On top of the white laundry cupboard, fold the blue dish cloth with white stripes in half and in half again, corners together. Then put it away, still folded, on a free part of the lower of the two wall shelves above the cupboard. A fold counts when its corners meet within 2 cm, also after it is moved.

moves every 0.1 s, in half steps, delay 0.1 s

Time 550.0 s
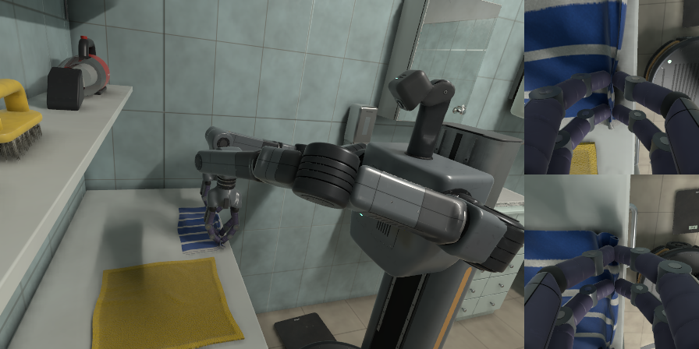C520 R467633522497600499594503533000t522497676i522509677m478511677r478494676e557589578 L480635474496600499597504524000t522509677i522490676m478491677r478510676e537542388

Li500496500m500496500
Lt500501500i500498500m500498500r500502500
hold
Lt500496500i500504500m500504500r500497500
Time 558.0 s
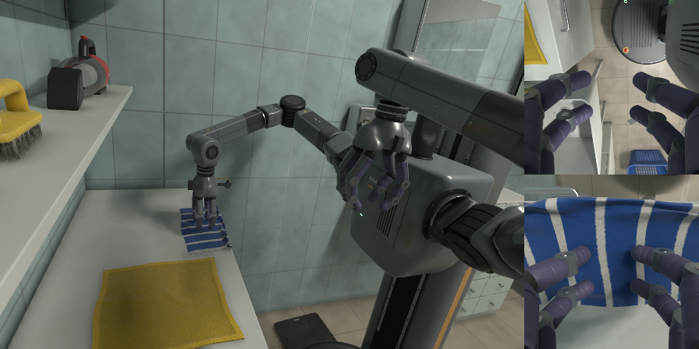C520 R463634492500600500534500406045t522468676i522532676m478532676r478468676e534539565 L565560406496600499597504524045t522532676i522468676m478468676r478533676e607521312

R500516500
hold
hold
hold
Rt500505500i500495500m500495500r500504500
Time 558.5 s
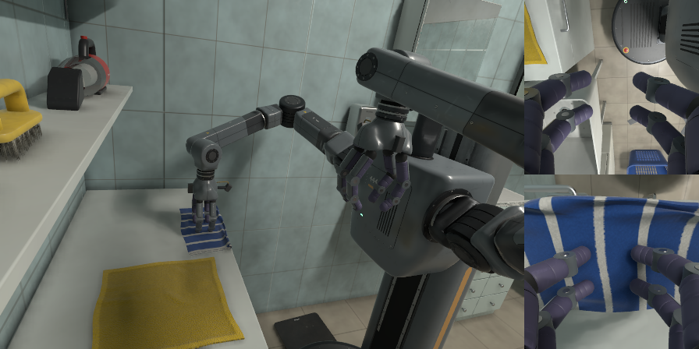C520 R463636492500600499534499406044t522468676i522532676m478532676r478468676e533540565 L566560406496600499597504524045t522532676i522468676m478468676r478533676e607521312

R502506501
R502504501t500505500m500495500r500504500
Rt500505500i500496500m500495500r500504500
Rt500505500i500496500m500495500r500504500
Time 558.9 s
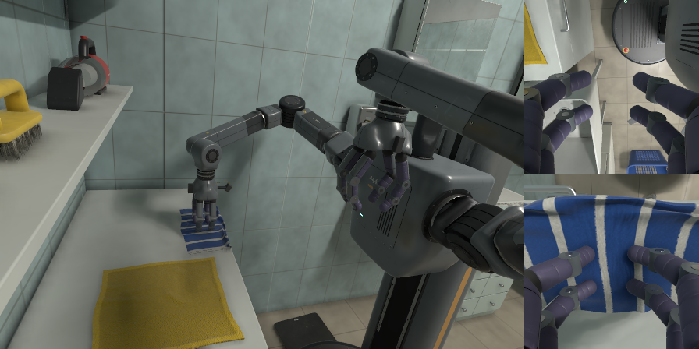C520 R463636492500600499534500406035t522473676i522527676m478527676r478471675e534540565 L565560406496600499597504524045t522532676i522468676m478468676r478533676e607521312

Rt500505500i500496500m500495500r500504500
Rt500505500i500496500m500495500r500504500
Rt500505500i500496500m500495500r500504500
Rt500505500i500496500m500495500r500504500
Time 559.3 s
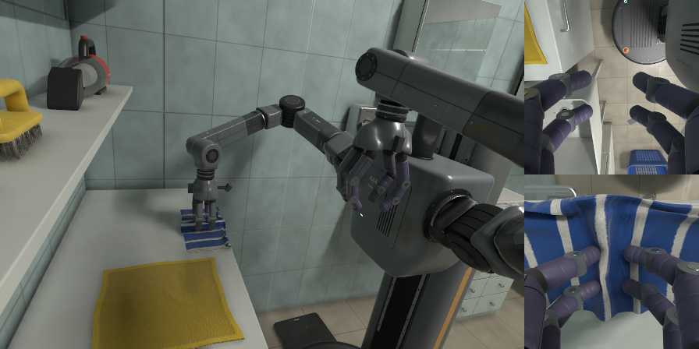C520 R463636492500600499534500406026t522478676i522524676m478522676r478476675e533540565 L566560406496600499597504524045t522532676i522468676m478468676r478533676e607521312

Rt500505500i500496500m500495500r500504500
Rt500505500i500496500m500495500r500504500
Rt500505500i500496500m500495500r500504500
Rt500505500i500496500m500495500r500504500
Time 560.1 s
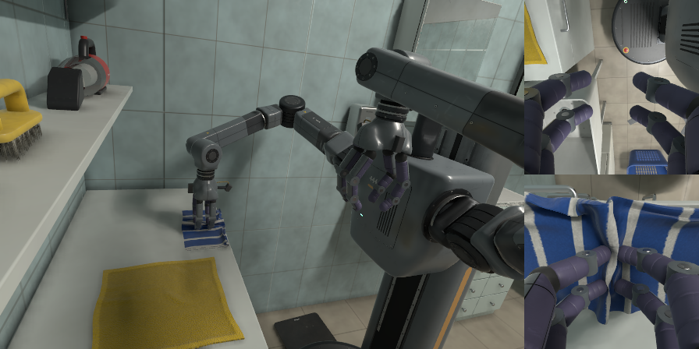C520 R463636492500600499534500406004t522491676i522514676m478511676r478485675e534540565 L566560406496600499597504524045t522532676i522468676m478468676r478533676e607521312

R500504500t500505500i500496500m500495500r500504500
Rt500501500i500495500m500495500r500504501
Ri500499499m500494499r500504500
Ri500499499m500493499r500506500
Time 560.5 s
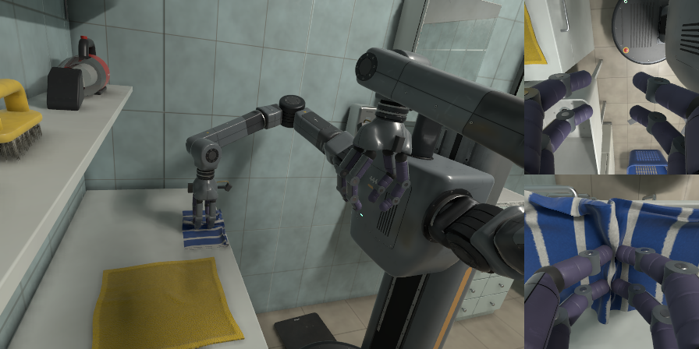C520 R463636492500600500534500406002t522492677i522513677m478508677r478488677e533540565 L566560406496600499597504524045t522532676i522468676m478468676r478533676e607521312

Rm500494499r500507499
R500504503t500507497i500491497m500491496r500509496
Rt500516492i500478490m500477487r500522488
Rt500524487i500467482m500465478r500534480
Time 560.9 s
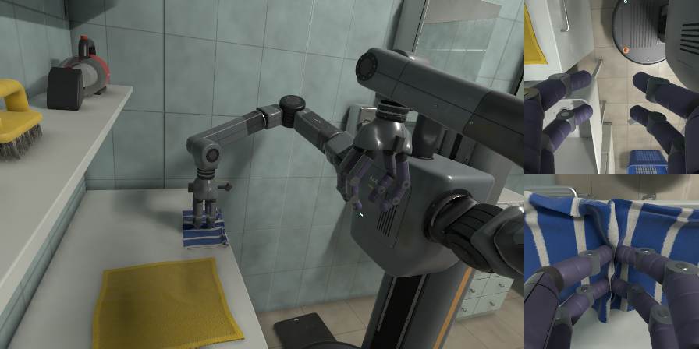C520 R463636492500600499534500406001t522493676i522513676m478507677r478488677e534540565 L566560406496600499597504524045t522532676i522468676m478468676r478533676e607521312

Rt500526485i500464480m500463476r500537478
hold
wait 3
R497474500
R490446502502498501500
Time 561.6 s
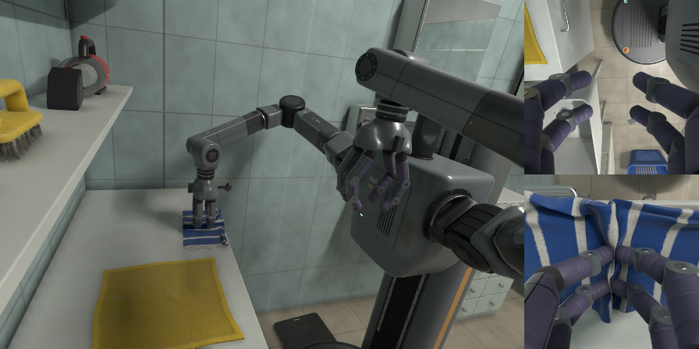C520 R463636492500600500534500406000t522494676i522513676m478507677r478489676e534540565 L565560406496600499597504524045t522532676i522468676m478468676r478533676e607521312

R471424507503490505500
R454416511505480507500
R442416514506474508500
R436422515507472511500
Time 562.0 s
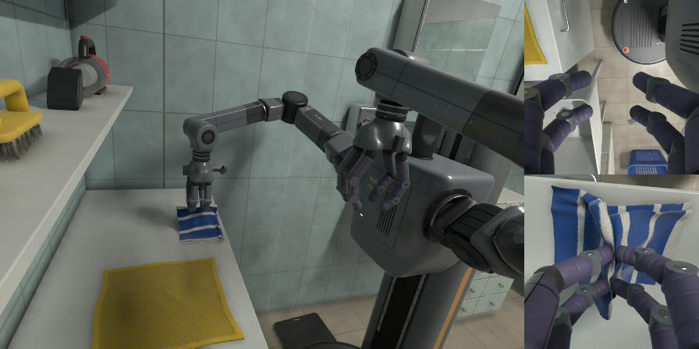C520 R455619494496600502544503410000t522494676i522512676m478507677r478489676e535535564 L566560406496600499597504524045t522532676i522468676m478468676r478533676e607521312

R443444512507470511500e492486485
R455466510507468511500
R464482509505468512500
R467486509507468514500
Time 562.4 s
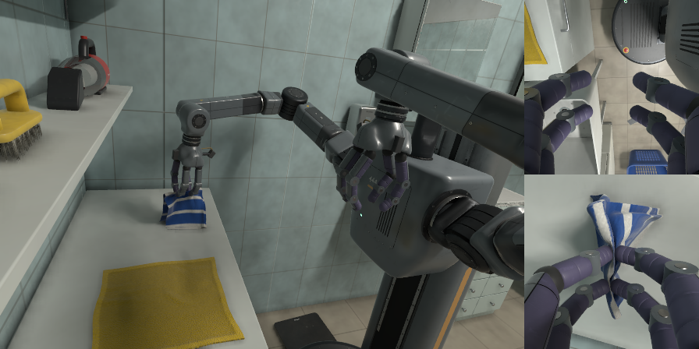C520 R443608497487599504563511423000t522494676i522512676m478507677r478489676e533532561 L565560406496600499597504524045t522532676i522468676m478468676r478533676e607522312

R468488510507466514500
R467490509507466514500
R467490509505468512500
R468490510505468512500
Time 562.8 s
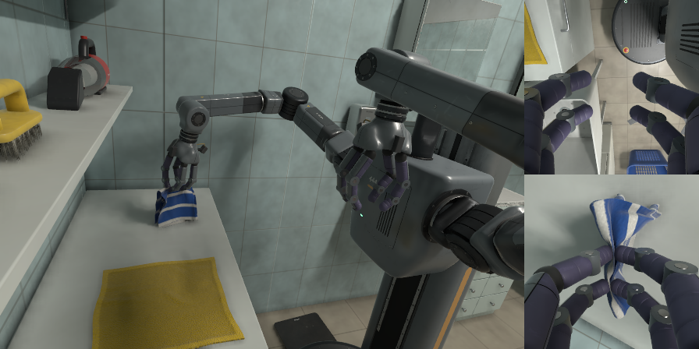C520 R436606498478597504577521440000t523494676i522512676m478507676r478489676e534532561 L565560406496600499597504524045t522532676i522468676m478468676r478533676e607522312

R468490507507466514500
R468490507507466514500
R468490510505466512500
R468490510505466512500
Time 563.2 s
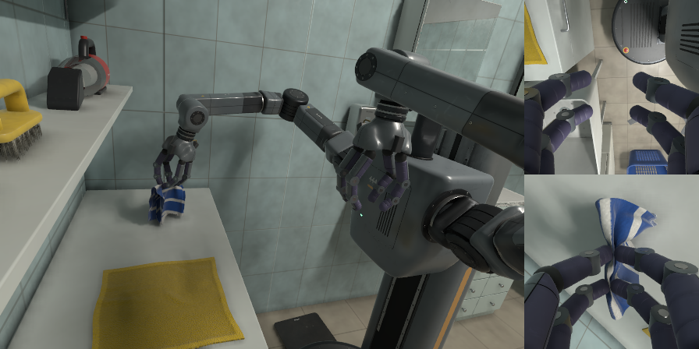C520 R428604500468595502588531463000t523494676i522512675m478506676r478489676e534533562 L565560406496600499597504524045t522532676i522468676m478468676r478533676e607522312

R467490509505466512500
R467490509505468512500
R467490509507468514500
R468490510507466514500
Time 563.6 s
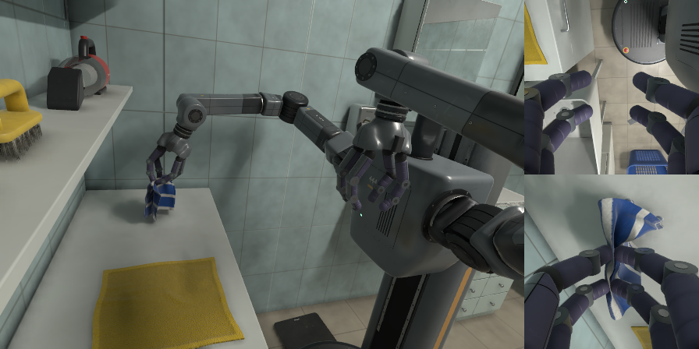C520 R420601502459591496591541490000t523493676i522512675m478506676r478489676e535535564 L565560406496600499597504524045t522532676i522468676m478468676r478533676e607522312

R468490510505466512500e503524513
R467490512504466514500
R465492510506466515500
R470490509505470512500
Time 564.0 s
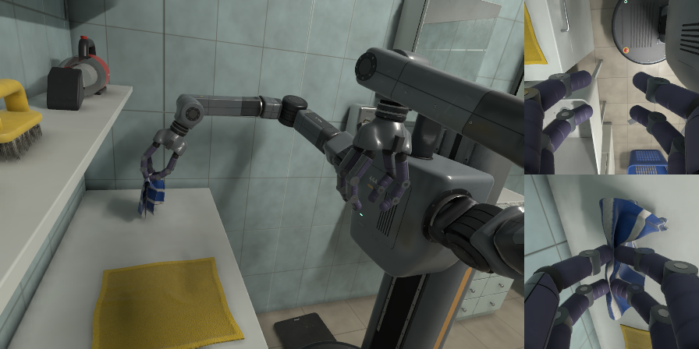C520 R412599504452587488586549516000t523493676i522512675m478506676r478489676e535539566 L565560406496600499597504524045t522532676i522468676m478468676r478533676e607521312

R482494506504482508500
hold
hold
R501498498500500500500
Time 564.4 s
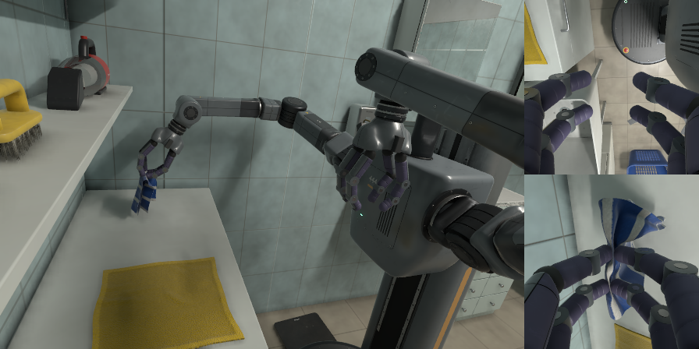C520 R409598505450585484581553527000t523493676i522512675m478506676r478489676e535541567 L565560406496600499597504524045t522532676i522468676m478468676r478533676e607521312

hold
hold
R500500500
hold
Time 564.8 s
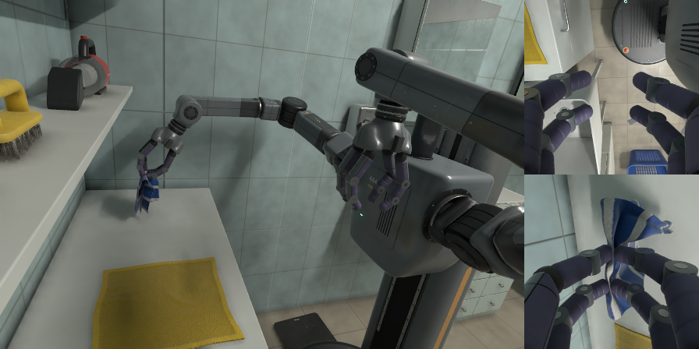C520 R409598505450585484581553527000t523493676i522512675m478506676r478489676e535541567 L565560406496600499597504524045t522532676i522468676m478468676r478533676e607521312

hold
hold
hold
hold
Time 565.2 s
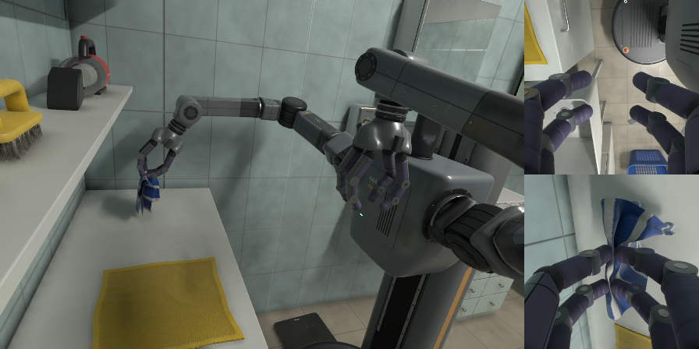C520 R409598505450585484581553527000t523493676i522512675m478506676r478489676e535541566 L565560406496600499597504524045t522532676i522468676m478468676r478533676e607521312

hold
hold
hold
hold
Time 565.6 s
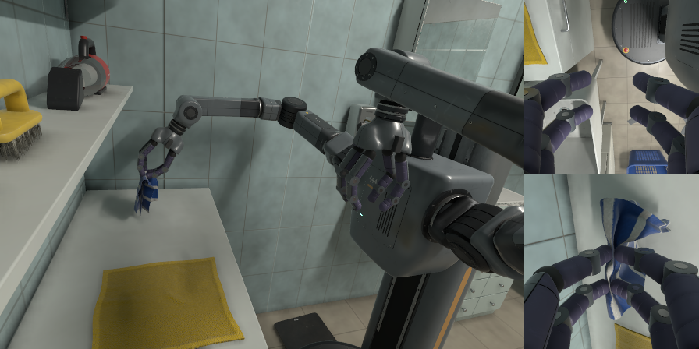C520 R409598505450585484581553527000t523493676i522512675m478506676r478489676e535541566 L565560406496600499597504524045t522532676i522468676m478468676r478533676e607521312

hold
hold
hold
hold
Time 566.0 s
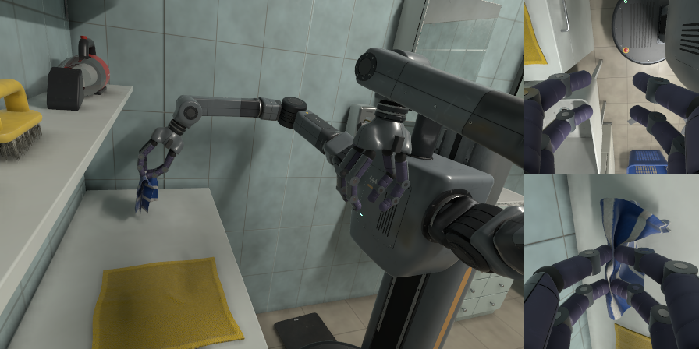C520 R409598505450585484581553527000t523493676i522512675m478506676r478489676e535541566 L565560406496600499597504524045t522532676i522468676m478468676r478533676e607521312

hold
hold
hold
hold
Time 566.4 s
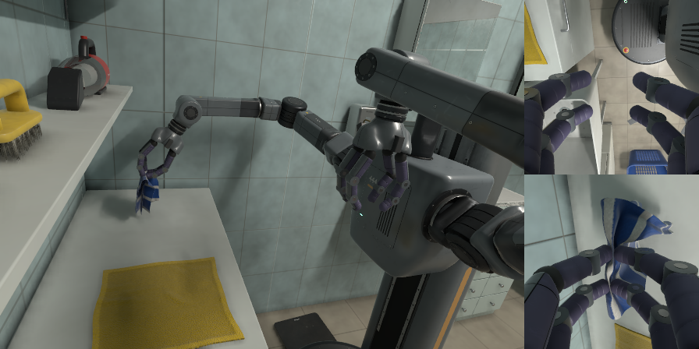C520 R409598505450585484581553527000t523493676i522512675m478506676r478489676e535541566 L565560406496600499597504524045t522532676i522468676m478468676r478533676e607521312

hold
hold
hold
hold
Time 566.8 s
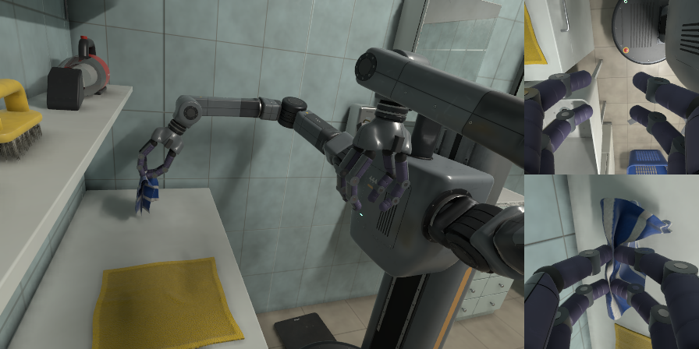C520 R409598505450585484581553527000t523493676i522512675m478506676r478489676e535541566 L565560406496600499597504524045t522532676i522468676m478468676r478533676e607521312

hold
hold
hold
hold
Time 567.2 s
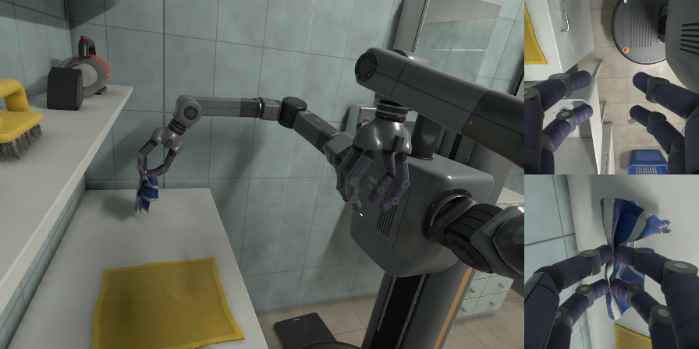C520 R409598505450585484581553527000t523493676i522512675m478506676r478489676e535541566 L565560406496600499597504524045t522532676i522468676m478468676r478533676e607521312

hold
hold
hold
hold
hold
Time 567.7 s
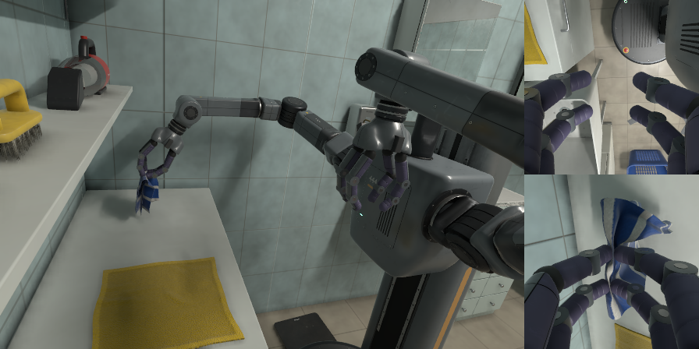C520 R409598505450585484581553527000t523493676i522512675m478506676r478489676e535541566 L565560406496600499597504524045t522532676i522468676m478468676r478533676e607521312

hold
R521520507497498503500
R541540513495498509500
R553544518495500512500
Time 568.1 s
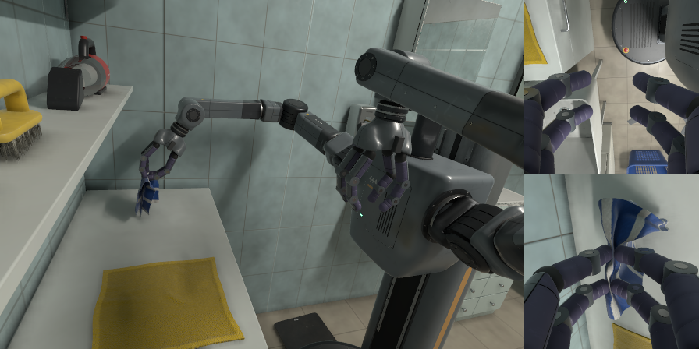C520 R412601506448584483580554526000t523493676i522512675m478506676r478489676e537543568 L565560406496600499597504524045t522532676i522468676m478468676r478533676e607521312

R554536516495500512500
R554536513495498512500
R551534511497498510500e561618527
R553532515497500510500e565610515
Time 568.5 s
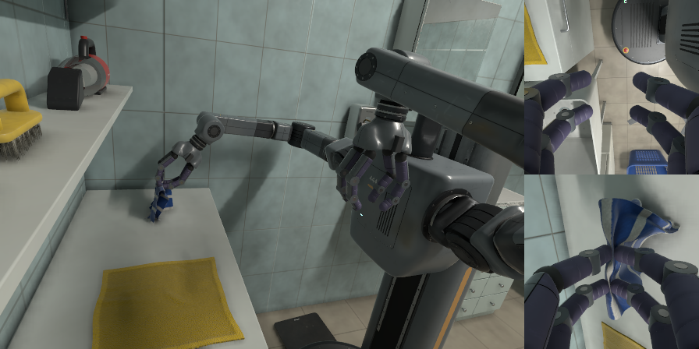C520 R423609509440578479574563525000t523493676i522512675m478506676r478489676e550565579 L565560406496600499597504524045t522532676i522468676m478468676r478533676e607521312

R556534520495500512500e573606506
R556536520495500512500e582606498
R557536519497500513500e584596489
R558538517497500513500
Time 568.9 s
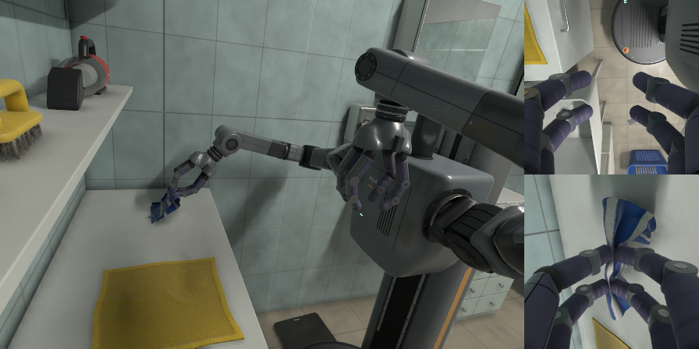C520 R433615513434572477568569523000t523493676i522512675m478506676r478489676e566590580 L565560406496600499597504524045t522532676i522468676m478468676r478533676e607521312

R558542517497500510500m500464477
R559542520497500510500
R559542520495500512500
R557536519497500510500e597548458
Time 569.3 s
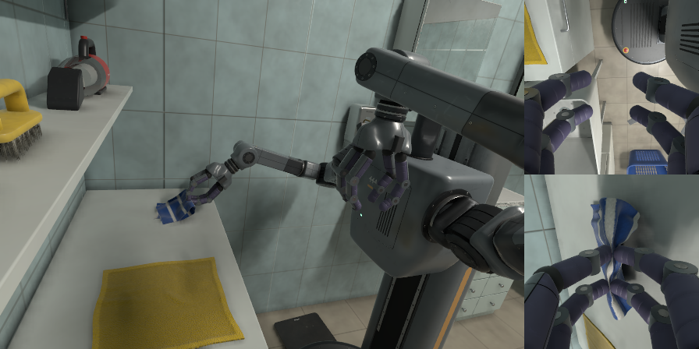C520 R446624517428565476562576521000t523493676i522512675m478506676r478489676e587607576 L565560406496600499597504524045t522532676i522468676m478468676r478533676e607522312

R553528518e583536460
R548522514499500502500e568518468
R544518513e560506477
R529510509
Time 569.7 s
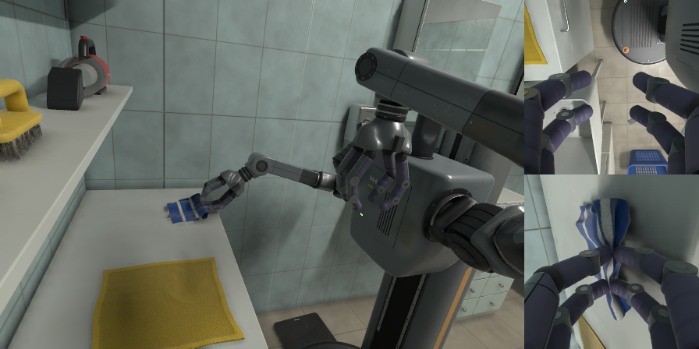C520 R459631521425560475557580519000t523493676i522512675m478506676r478489676e607615567 L565560406496600499597504524045t522532676i522468676m478468676r478533676e607521312

R510504503
R500500500
hold
hold
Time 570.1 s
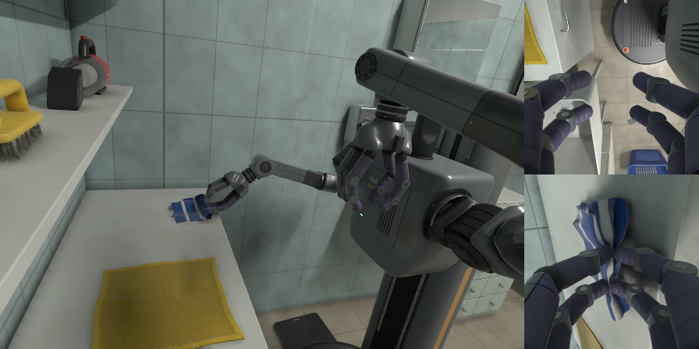C520 R462632522425561475558579519000t523493676i522512675m478506676r478489676e612615565 L565560406496600499597504524045t522532676i522468676m478468676r478533676e607521312

hold
hold
R499502502
hold
hold
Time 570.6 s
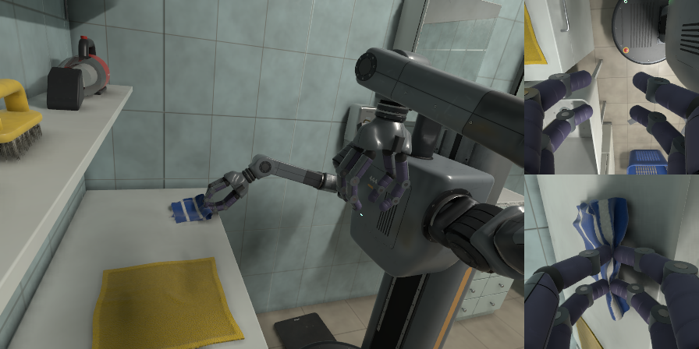C520 R462632522425561475558579519000t523493676i522512675m478506676r478489676e611615566 L565560406496600499597504524045t522532676i522468676m478468676r478533676e607521312

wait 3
R500498500i500466481r500536479
R500494500t499514491i500477488m500478486r500524486
R500492500t499492497i500501497m500504496r500499496
R504490501501500498500t499479500i500518501m500523500r500481500
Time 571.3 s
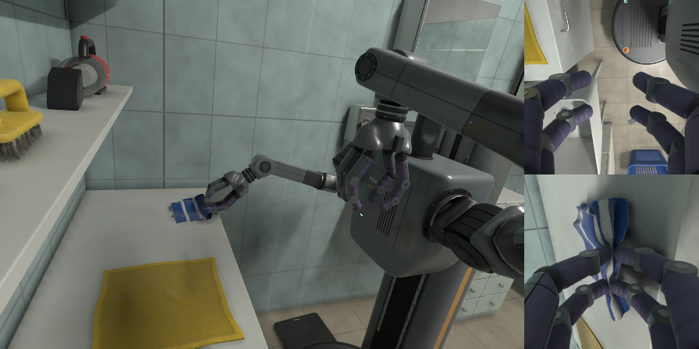C520 R462631523425561475558579519000t523493676i522512675m478506676r478489676e611615566 L565560406496600499597504524045t522532676i522468676m478468676r478533676e607521312

R523480506505500491500t499475501i500524502m500527501r500477501
R539468509507500479500i500519502
R528464497509500471500t500493500m500509500r500492500
R505466481511500468500i500502500r500498500
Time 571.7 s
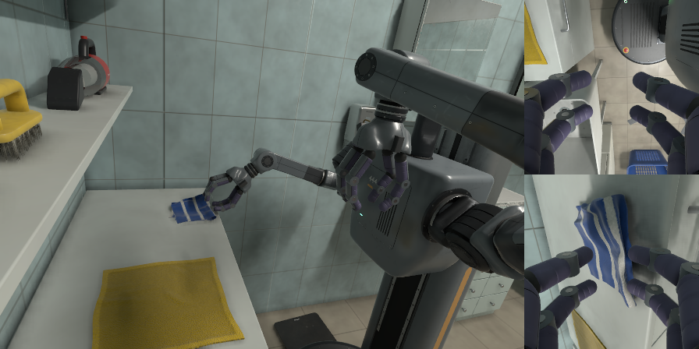C520 R466627524429567476563574521043t522468676i522531676m478531676r478469676e611613568 L565560406496600499597504524045t522532676i522468676m478468676r478533676e607521312

R481470469512500466500t500501500m500499500e373446556
R471472463511500465500e355446543
R471474463511500468500e362440529
R473476467510500472500e380424520
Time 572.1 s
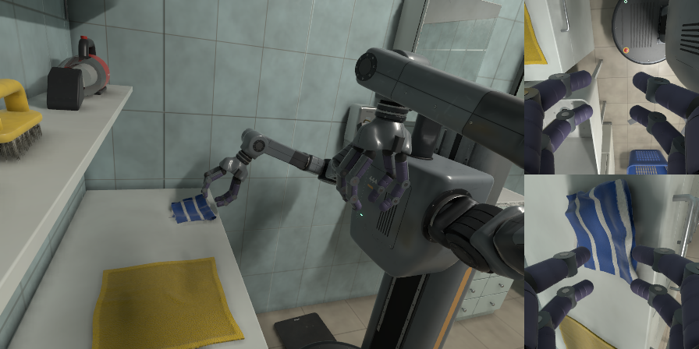C520 R465621518449584482580554526046t522468676i522533676m478532676r478467676e586602578 L565560406496600499597504524045t522532676i522468676m478468676r478533676e607522312

R476484467509500474500
R474494466508500475500
R471500463508500478500
R470504465508500478500
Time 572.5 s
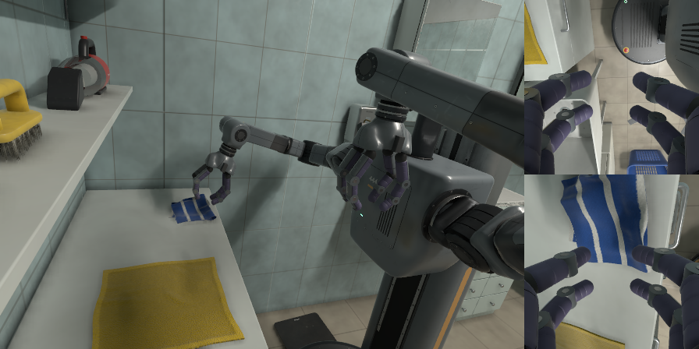C520 R460618511467594489589534529045t522468676i522533676m478532676r478467676e562583581 L566560406496600499597504524045t522532676i522468676m478468676r478533676e607521312

R472506464507500479500
R472506464507500479500
R473506467505498478500
R470506465505498478500
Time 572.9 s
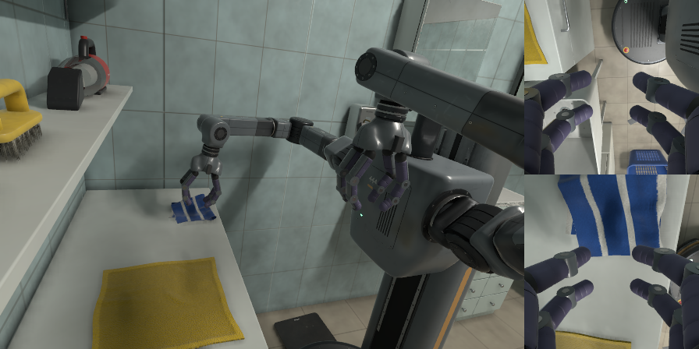C520 R455619504482598495593519531045t522468676i522533676m478532676r478467676e544558576 L565560406496600499597504524045t522532676i522468676m478468676r478533676e607521312

R469506462508500478500
R477504471504500485500
R492502488
R502500501500500500500
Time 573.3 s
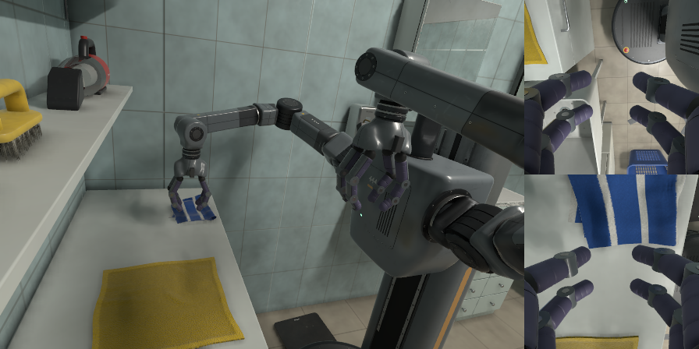C520 R448621496500600501595500532045t522468676i522533676m478532676r478467676e530542563 L565560406496600499597504524045t522532676i522468676m478468676r478533676e607521312

R503498503
hold
hold
hold
